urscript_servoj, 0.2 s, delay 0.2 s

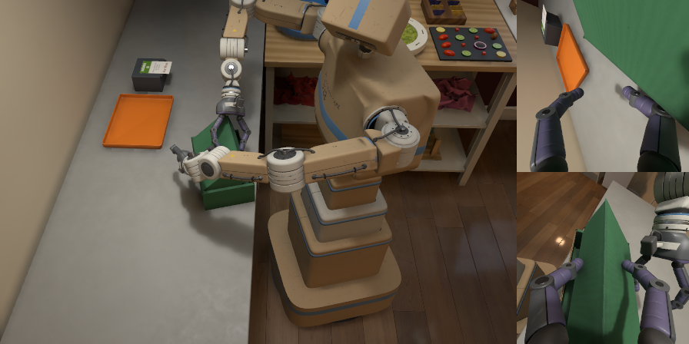R joints 102 33 -108 111 -21 1 159, 422 3 150, 19 78 -59, 95 1 32, 58, tips 0 -38 146, 0 37 147. L joints 93 8 -113 52 -21 31 100, 574 -24 88, 19 -74 -64, -45 52 -73, 59, tips 0 38 146, 0 -37 147. Torso joints 434. Base. Camera 560 1029 1219, -14 -64 -76, -98 22 0
servoj([1.7747, 0.5781, -1.8817, 1.9414, -0.3747, 0.0117, 2.7771]) # right
rq_move(138) # right
set_thumb([0.000, -0.038, 0.146]) # right
set_index([0.000, 0.037, 0.147]) # right
servoj([1.6175, 0.1310, -1.9672, 0.9128, -0.3587, 0.5357, 1.7432]) # left
rq_move(135) # left
set_thumb([0.000, 0.038, 0.146]) # left
set_index([0.000, -0.037, 0.147]) # left
set_torso([0.434])
set_base([0.000, 0.000, 0.0000])

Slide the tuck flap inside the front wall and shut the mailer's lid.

servoj([1.7607, 0.5677, -1.8737, 1.9198, -0.3929, 0.0175, 2.7747]) # right
rq_move(141) # right
set_thumb([0.000, -0.037, 0.146]) # right
servoj([1.6263, 0.1273, -2.0219, 0.9225, -0.2973, 0.5381, 1.7941]) # left
rq_move(134) # left
set_thumb([0.000, 0.038, 0.147]) # left
set_index([0.000, -0.038, 0.147]) # left
set_torso([0.438])
set_base([0.000, 0.000, 0.0002])
